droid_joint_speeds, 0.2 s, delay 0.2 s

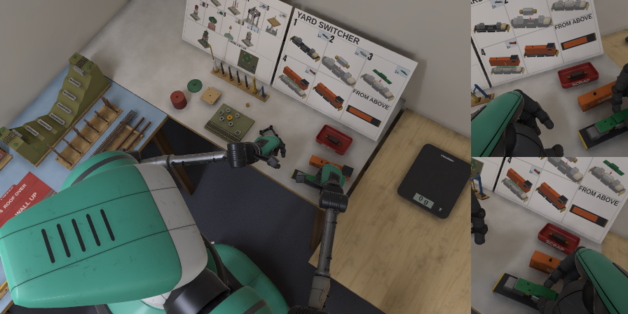R joints 26 18 -39 84 37 -52 19, 510 -8 48, -10 34 -94, 94 33 1, 5, tips 15 33 124, 16 62 126, 6 46 62, -10 43 56, -22 41 51. L joints 12 33 -37 112 5 -67 75, 466 113 81, 13 -33 -94, -93 -36 0, 14, tips 15 -27 124, 15 -67 125, 7 -44 74, -10 -40 66, -21 -39 59. Torso joints 356. Base. Camera 80 -299 1349, 21 37 -90, 73 -67 -11

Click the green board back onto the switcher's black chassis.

[0.58, -0.32, -0.01, -0.95, 0.36, 0.07, -0.52, 0.78, -0.002, -0.045, 0.000, -0.002, 0.032, 0.000, 0.000, -0.010, 0.016, 0.001, -0.005, 0.019, -0.003, -0.003, 0.017, 0.01, 0.00, 0.00, -0.02, 0.01, 0.00, -0.01, 0.86, 0.000, 0.000, 0.000, 0.000, 0.000, 0.000, 0.000, 0.000, 0.000, 0.000, 0.000, 0.000, 0.000, 0.000, 0.000, 0.000, 0.000, 0.000, 0.00]
